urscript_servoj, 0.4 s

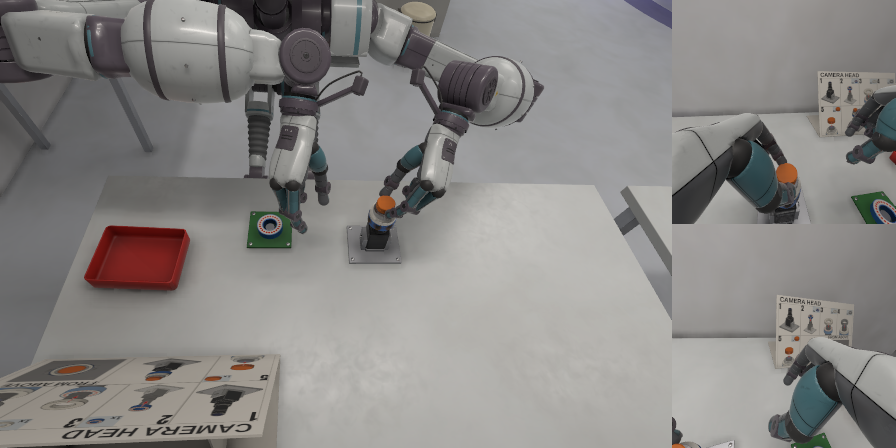R joints 149 24 -93 119 -111 96 -48, 680 85 185, 21 27 -94, 84 -54 3, 34, tips 22 20 153, 22 96 155, 8 54 93. L joints 81 70 -22 130 77 -71 68, 645 240 165, 8 -55 -83, -99 -10 -2, 15, tips 21 -33 153, 23 -83 155, 8 -54 86. Torso joints 275. Camera 1071 64 720, -56 10 -83, 6 100 8
servoj([2.5923, 0.4170, -1.6173, 2.0724, -1.9442, 1.6692, -0.8339]) # right
rq_move(181) # right
set_thumb([0.022, 0.020, 0.153]) # right
set_index([0.022, 0.096, 0.155]) # right
set_middle([0.008, 0.054, 0.093]) # right
servoj([1.4067, 1.2217, -0.3774, 2.2761, 1.3356, -1.2457, 1.1893]) # left
rq_move(223) # left
set_thumb([0.021, -0.033, 0.153]) # left
set_index([0.023, -0.083, 0.155]) # left
set_middle([0.008, -0.054, 0.086]) # left
set_torso([0.275])

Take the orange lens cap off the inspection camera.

set_middle([0.008, 0.054, 0.094]) # right
servoj([1.4249, 1.2161, -0.3761, 2.2727, 1.3448, -1.2624, 1.1897]) # left
rq_move(254) # left
set_thumb([0.024, -0.058, 0.145]) # left
set_index([0.027, -0.056, 0.146]) # left
set_middle([0.008, -0.054, 0.081]) # left
